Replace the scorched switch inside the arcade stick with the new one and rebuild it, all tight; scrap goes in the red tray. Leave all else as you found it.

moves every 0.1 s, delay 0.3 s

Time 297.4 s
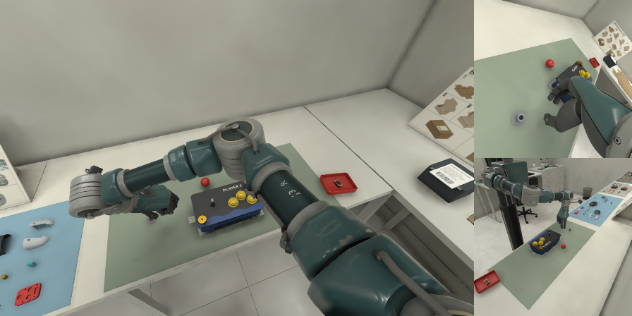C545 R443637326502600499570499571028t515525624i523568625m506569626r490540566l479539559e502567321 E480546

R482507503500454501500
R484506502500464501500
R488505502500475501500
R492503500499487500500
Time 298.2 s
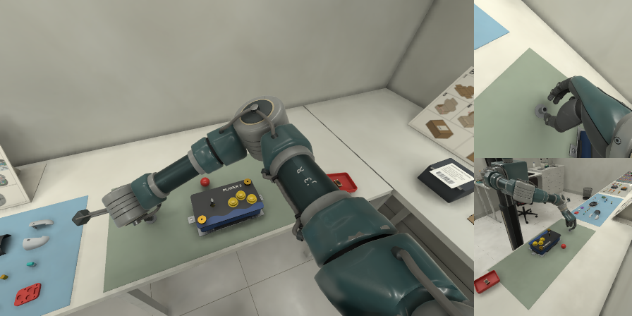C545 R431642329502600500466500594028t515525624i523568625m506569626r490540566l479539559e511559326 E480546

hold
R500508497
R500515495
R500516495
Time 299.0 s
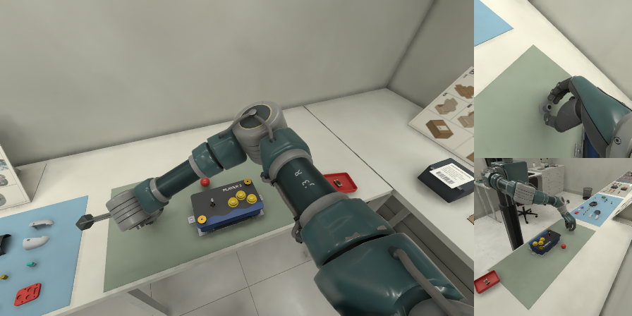C545 R431646328501600500465501594028t515525624i523568625m506569626r490540566l479539559e511562326 E480546

Rt500505500i500495500m500494500
Rt500505500i500495500m500494500
Rt500505500i500495500m500494500
Rt500505500i500495500m500494500
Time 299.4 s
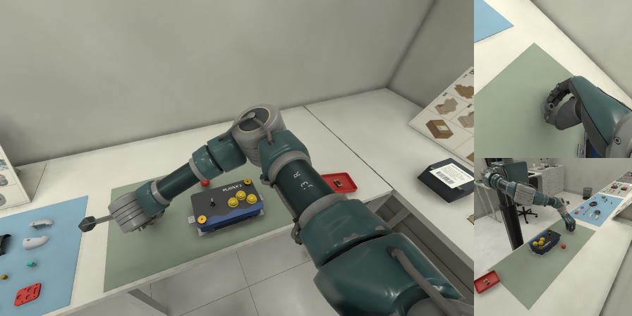C545 R431648328501600500465501594019t515529624i523564625m506562626r490540566l479539559e511563325 E480546

Rt500502499i500499500m500499499
Rt501508497i499497498m500498497r500500499l500500499
Rt502514495i499495497m500495496r500500497l500500497
Rt502515495i499493497m500493497l501500497
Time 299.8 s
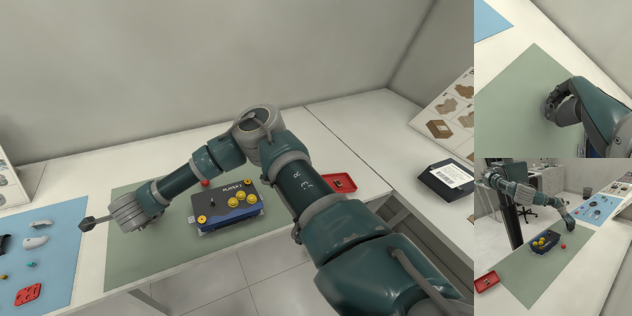C545 R431648328501600500465501594009t515533625i524559626m506556626r490540566l479539559e511563325 E480546

R500496499m500495498r500500497
R501491499i498491497r500500497l501501498
R504485500m500497499l500500498
R509482500r500500497l500500498
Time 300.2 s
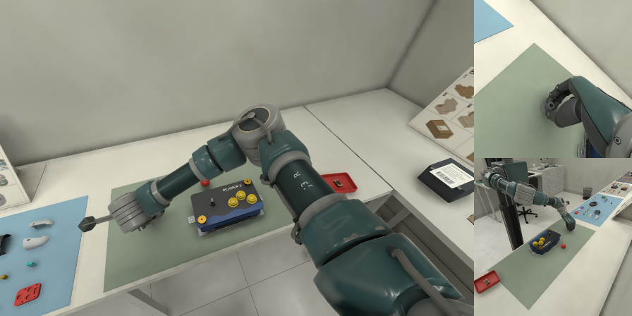C545 R431648328501600500465501594006t515536624i524560625m506554624r490540563l479540557e511563325 E480546

R518482501l500500498
R526483502r500501497l500501498
R536482503
R543479503
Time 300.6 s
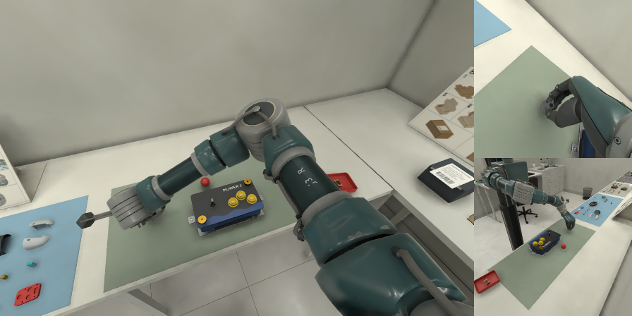C545 R433643328501600500465501594006t515536624i524560625m506553624r491540560l479540554e513560326 E480546

R547478504r499501499l500501498
R547478504
R547480504
R547482504r500501499
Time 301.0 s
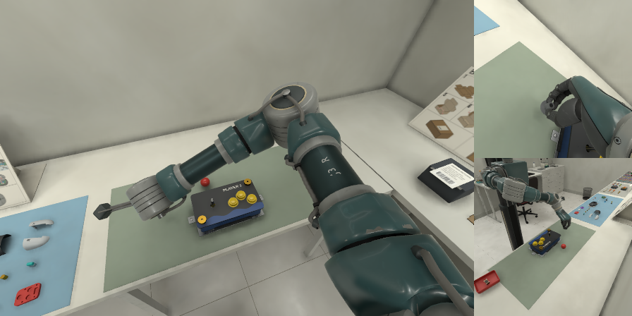C545 R446635329501600500466501594006t515536624i524560625m506553624r491541557l479541552e527553329 E480546

R544487504
R539492503
R530497502
R522500501
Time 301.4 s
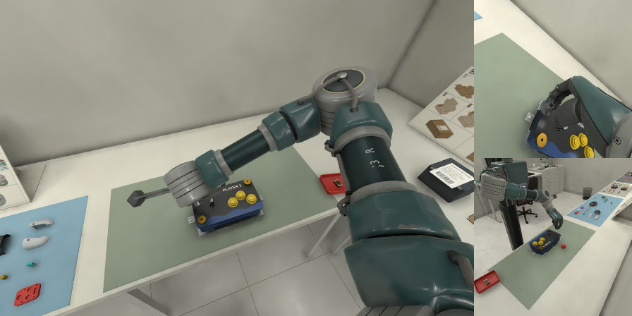C545 R466627331501600500466501594006t515536624i524560625m506553624r490542556l478542551e548546329 E480546

R512500500
hold
hold
hold
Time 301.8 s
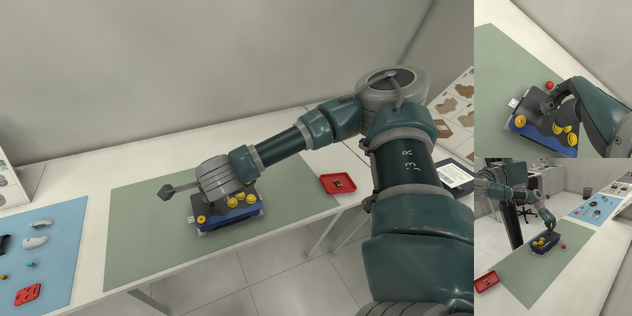C545 R479625333501600499465501594006t515536624i524560625m506553624r490542556l478542551e562545325 E480546

hold
hold
R500502499
R500505499
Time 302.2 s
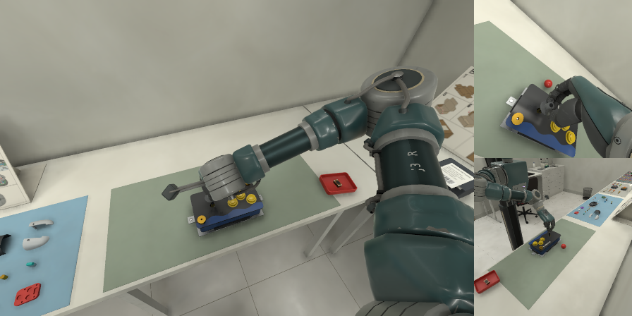C545 R480625333501600499466501594006t515536624i524560625m506553624r490542556l478542551e564545325 E480546

R501506499i498490497m500498499r500501500
R500504499
R500503499
R499503499
R499503499
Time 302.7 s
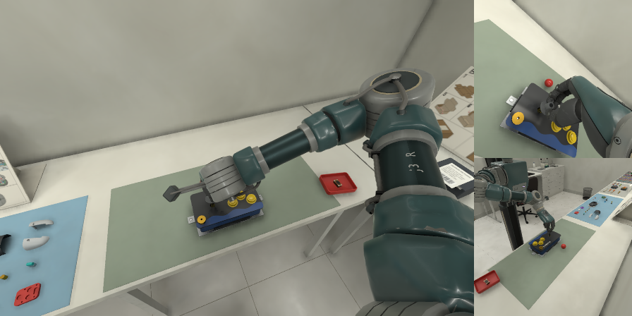C545 R480626333501600499465501594006t515536624i524560625m506553624r490543556l478542551e564546325 E480546

R499503499
R500504499
R500504499
hold
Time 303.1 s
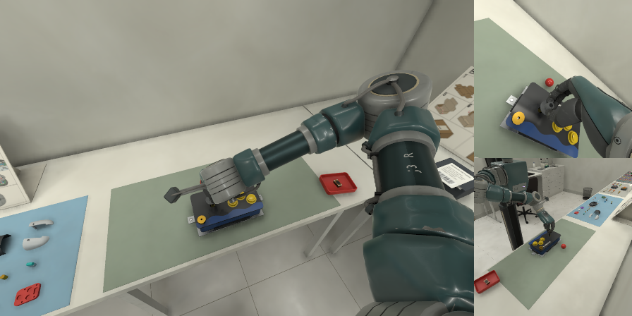C545 R480628333501600499465501594006t515536624i524560626m506554625r490543556l478542551e564547325 E480546

hold
hold
R499506499
R499513499
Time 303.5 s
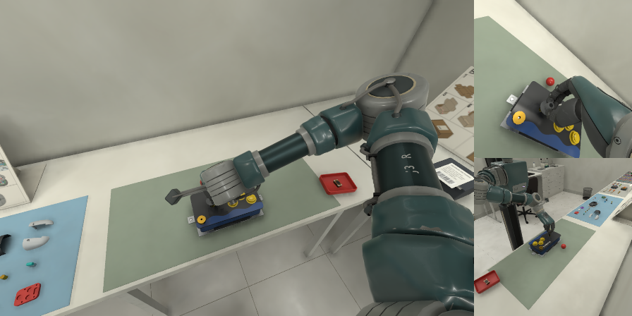C545 R480629333501600499466501594006t515536624i524560626m506554625r490543556l478542551e563548325 E480546

R500515498
R499512498
R499508499
R499506499
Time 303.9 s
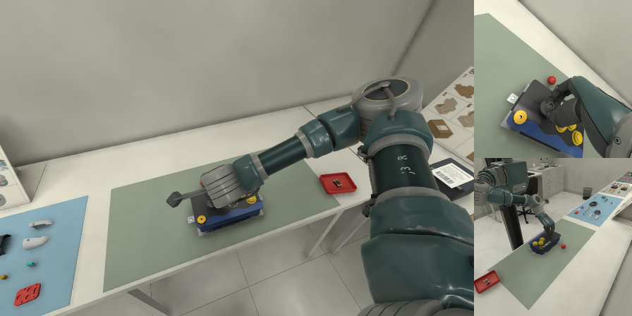C545 R480633333501600499466501594006t515536624i524559625m506554625r490543556l478542551e563550326 E480546

hold
R499501499
hold
Ri498490496m500499500
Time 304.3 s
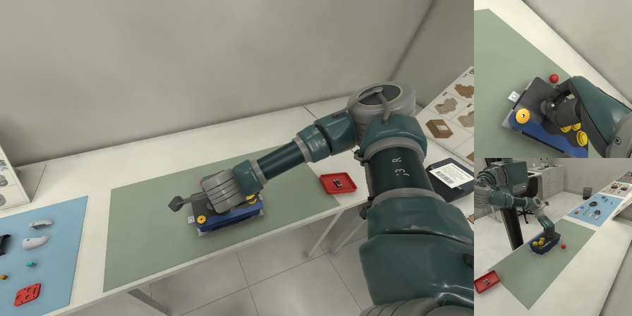C545 R480636333501600499466501594006t515536624i524559625m506554625r490543556l478542551e562552326 E480546

Rt502509497i499492497
Rt501503499i500497499
Rt500499500i500501500m500501500
Rt500499500i499502500
R499499498t500499500i499502500m500503500
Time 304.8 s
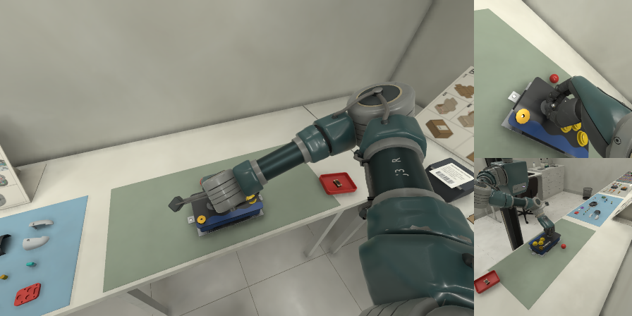C545 R480636333501600499466501594007t515535624i524559625m506554625r490543556l478542551e562552326 E480546

R499495498t500498500i500503500m500503500
R499489499500499500500t500495500i500505500m500508500r500499501l500499501e503489499
R499482499t500492500i500507500m500515500r500500503
R499478499501498500500t501499500i500501500m500507500r500499504l501498505
R499479501500496500500t501496500i500504500m500506500r500497505l500499503
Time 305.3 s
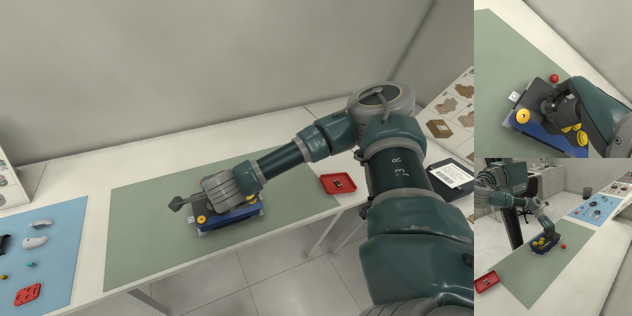C545 R480635333501600499466501594012t514533624i524562625m506557625r490543556l478542551e562552326 E480546

R498482505500495500500t500491500i500508500m500508500r500497504l501499506
R496488511500494500500i500509500r500498503
R493495517500492500500r500500502
R490502526500489500500r500500502l500500502
